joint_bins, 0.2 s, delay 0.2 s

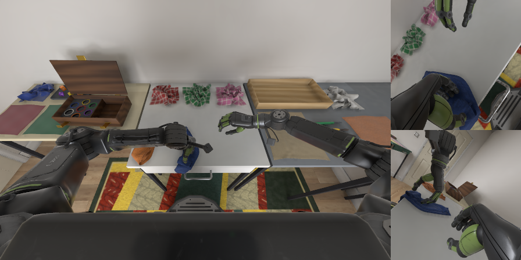R joints 52 60 -75 98 140 -36 -84, 445 -140 851, 12 48 -87, 22 85 49, 24, tips 15 27 124, 21 66 125, 4 67 125, -13 67 122, -27 68 110. L joints 57 28 -84 121 42 -90 69, 336 31 809, -29 11 -95, -90 32 31, 45, tips 15 -17 124, 21 -77 126, 4 -77 125, -13 -77 122, -28 -80 109. Torso joints 400. Base. Head 0 55. Camera 94 -2 1362, 57 0 -82, 0 -100 0

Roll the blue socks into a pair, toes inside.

128 128 128 128 128 128 128 64 128 128 128 128 128 128 128 128 128 128 128 128 128 128 128 125 131 126 135 121 128 132 121 128 128 128 128 128 128 128 128 128 128 128 128 128 128 128 128 128 128 128 128 128
